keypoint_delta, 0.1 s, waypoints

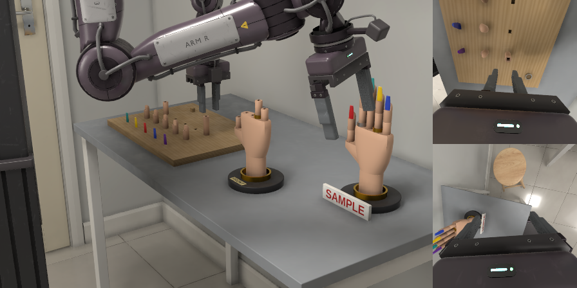R 213 321 1010, 24 97 -1, -65 16 -74, 110. L -32 490 1662, 0 100 0, 85 0 53, 31. Base. Camera 1346, -1 34 94, 100 2 0

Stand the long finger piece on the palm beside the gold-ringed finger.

R500500499500500502500500502 L489514526501501500500501501 B499500500
